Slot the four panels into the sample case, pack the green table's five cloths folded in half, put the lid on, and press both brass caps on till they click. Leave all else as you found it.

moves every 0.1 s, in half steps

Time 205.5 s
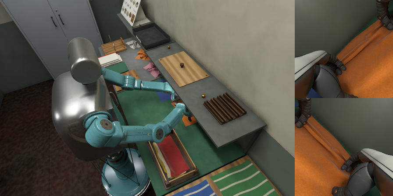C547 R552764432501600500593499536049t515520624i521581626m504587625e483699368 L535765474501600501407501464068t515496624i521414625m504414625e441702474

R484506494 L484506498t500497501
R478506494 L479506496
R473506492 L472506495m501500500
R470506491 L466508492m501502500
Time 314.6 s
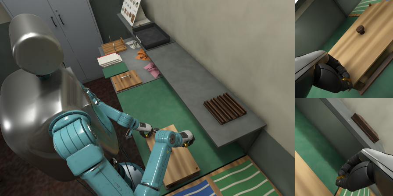C547 R523709353505600502587495549008t515539625i521561626m503563627e468663274 L468743391494600500403494478009t515463626i520440625m503439626e386680424

R539568453499502498500
R539568453498502496500 L498500501t498491496i501498502
R538570456497500497500 L498498501t498491495i502499501
R535570459 Lt497491495i502499502
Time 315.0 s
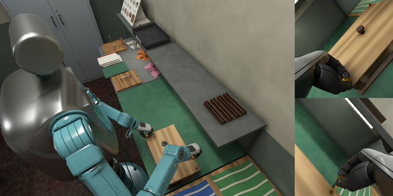C547 R531724343506600500587495548008t515539625i521561626m503563627e467662271 L468743391494600501403494478010t515463625i522438626m503438626e386680424

R530566468499500498500 L500498500t498486493i502501500
R520560476 L500496500t499480490i500503499
R514548486 Lt500474489i498502499
R508536492
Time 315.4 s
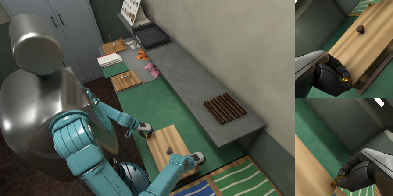C547 R535736338507600500587494548008t515539625i521561626m503563627e466664274 L468743391494600501403494478009t515462623i522438626m503437626e386680424

R503518497 Li498501499
Li498503498
R500500500 L503496501i498503498m501513495
Li499506498
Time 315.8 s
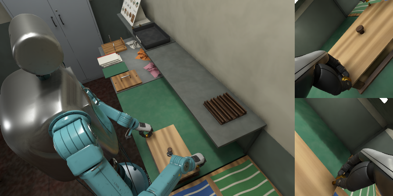C547 R535737338507600500587494548008t515539625i521561626m503563627e466665275 L467743391494600501403494478009t515461624i520436626m503437626e386680424

Lt500483493i499506498m501510496
R500504500 L503498501t500494498i500502500m501504499
R500506500 L503500501t500501500i500499500m501500500
R503508501 Lt500501500i500498500m500499500
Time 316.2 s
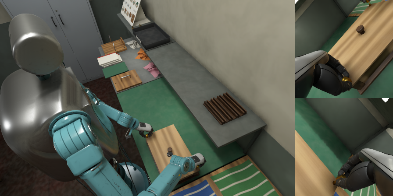C547 R535738338507600500587494548008t515539625i521561626m503563627e466665275 L468743391494600501403494478012t515463624i521436626m503436626e386680424

R502510499 Lt500501500i500497500m500497500
R500510500 Lt500501499i500497500m500497500
R500508500 L499498498t500506499i500495500m500494499
R500508500 L500494500t500515499i500491499m501491499
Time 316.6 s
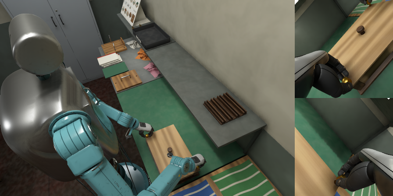C547 R536740338507600500587494548008t515539625i521561626m503563627e466666276 L468743391494600501403494478020t515467624i521432626m503432626e386680424

R500510500 L498490501t500520500i500487500m501488499
R500510500 L498482501t500515501i500491500m501492500
R500508500 L497476499i501496500
R500508500 L500474500
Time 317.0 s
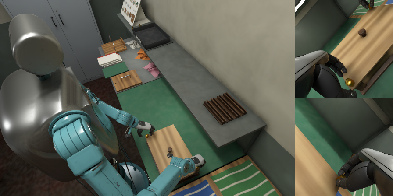C547 R536742338507600500587494548008t515539625i521561626m504563627e466666277 L468739391494600500403494478047t515484624i521422625m504422626e385680425

R500508500 L501474502
R500506500 L500464506
R500506500 L498456512499500498500
R500506500 L498454522501500497500
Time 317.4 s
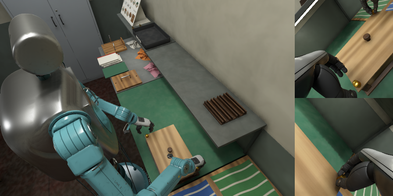C547 R536743338507600500587494548008t515539625i521560626m504563627e466667278 L467730393495600500403495478048t515485624i522422625m504422626e385680426

R500508500 L496456532500500496500
L497456538500500496500
R499510498 L496460543500500496500e488492540
R499512498 L497460545500500494500e489490541
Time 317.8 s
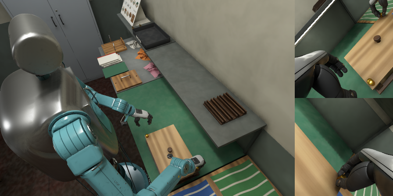C547 R536743338507600500587493548008t515539625i521560626m504563626e466667278 L467721401499600501403499478048t515485624i522422625m504422626e382679433

R499512498 L496462543500500494500e486490538
R499512498 L498464538500500496500
L499470533500500496500
L499478524
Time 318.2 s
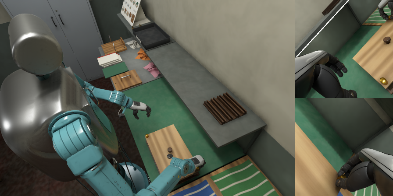C547 R536744338508600500587493548008t515538625i521559626m504562626e466667278 L466714409503600500403503478048t515485624i522422625m504422626e379677441

R499512498 L499484518501500497500
hold
L502498504
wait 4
L504502500
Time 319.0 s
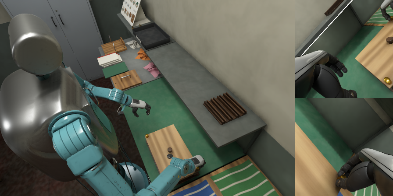C547 R536744338508600500587493548007t515538625i521559625m504562626e466667278 L466712411504600501403504478048t515485624i522422625m504422626e378676442

hold
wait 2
R499508498
R499506498
R499502498
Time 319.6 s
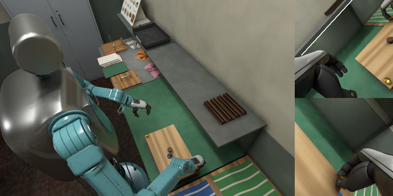C547 R536744338507600500587494548008t515538625i521559626m504562626e466667278 L466712411504600501403504478048t515485624i522422625m504422626e378676442

R499500498
R499498498
R500494500
hold
hold
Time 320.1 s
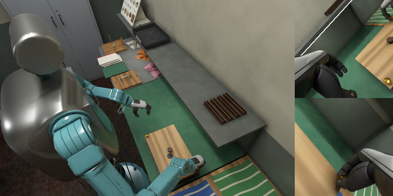C547 R535743338507600500588494548008t515538625i521560626m504563627e466667278 L466712411504600501403504478048t515485624i522422625m504422626e378676442

hold
R500498500t499503499i500501500m501494498
Rt500501500i500499500m500499500
R500500500t500499500i500501500m500501500
Rt500499500i500501500m500502500
Rt500499499i500502499m500502499
Rt500498500i500503500m500503500
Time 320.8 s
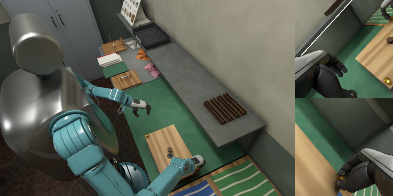C547 R536743338507600500587494548013t515536625i522562625m504565627e466667278 L466712411504600501403504478048t515485624i522422625m504422626e378676442

Rt500489499i500509500m500507499
Rt500484499i499513500m500511499
Rt500482499i500516500m501514499
Ri500510500m501509500
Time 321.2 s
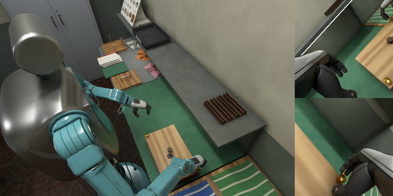C547 R536743338507600500587494548043t515520624i521577626m504578626e466667278 L466712411504600501403504478048t515485624i522422625m504422626e378676442

Rt500494500i500504500m500503500
R500498500m500498499
R500488500e507490491
R500474500m500499500
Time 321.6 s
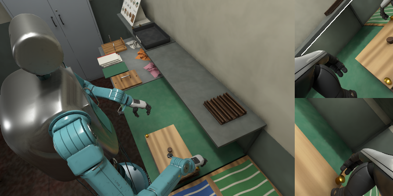C547 R536741338507600500587494548047t515516624i521578626m504578625e466666277 L466712411504600501403504478048t515485624i522422625m504422626e378676442

R500458500
R499448498
R497444497
R491444493
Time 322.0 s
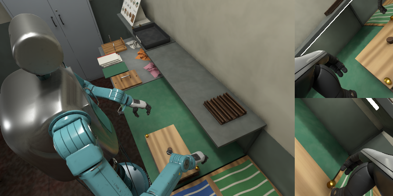C547 R535730338507600500587494548047t515516624i521578626m504578625e467662272 L466712411504600501403504478048t515485624i522422625m504422626e378676442

R479446487501500502500
R467452479503500503500
R458458472
R451462466
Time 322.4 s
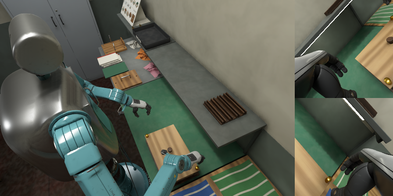C547 R527720333506600502588494548047t515516624i521578626m504578625e465656263 L466712411504600501403504478048t515485624i522422625m504422626e378676442

R445468462501500502500
R443474461
R441478462501500502500
R441480462
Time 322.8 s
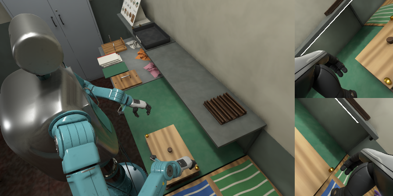C547 R515714325505600502588494548047t515516624i521578626m504578625e459646252 L466712411504600501403504478048t515485624i522422625m504422626e378676442

R446484464501500502500
R452488468e473458468
R470494480
R488498492
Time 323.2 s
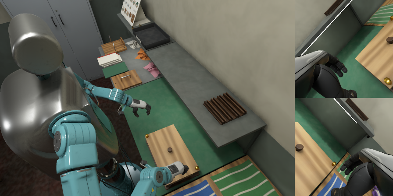C547 R506712319505600503588494548047t515516624i521578626m504578625e453638245 L466712411504600501403504478048t515485624i522422625m504422626e378676442

hold
hold
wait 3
R500502500
hold
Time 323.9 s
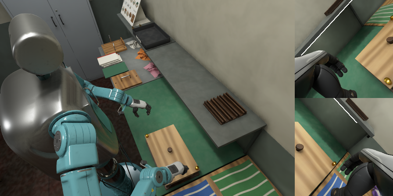C547 R506712319505600502588495548047t515516624i521578626m504578625e453638245 L466712411504600501403504478048t515485624i522422625m504422626e378676442

hold
hold
hold
hold
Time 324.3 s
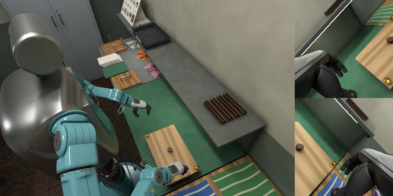C547 R506712319505600502588495548047t515516624i521578626m504578625e453638245 L466712411504600501403504478048t515485624i522422625m504422626e378676442

hold
hold
hold
hold
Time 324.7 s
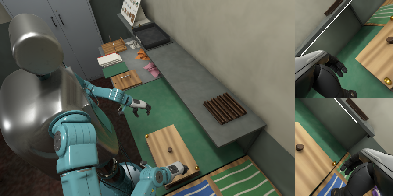C547 R506712319505600502588495548047t515516624i521578626m504578625e453638245 L466712411504600501403504478048t515485624i522422625m504422626e378676442

done
